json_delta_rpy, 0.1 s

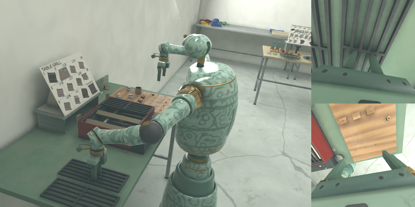R 390 -394 240, 1 0 -100, -1 -100 0, 110. L 417 496 15, 0 0 -100, 1 -100 0, 37. Base. Camera -115 1488 925, 24 -87 -42, -95 -31 10

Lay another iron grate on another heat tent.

{"left": {"position": {"x": 0.5, "y": 0.0, "z": -0.3}}}
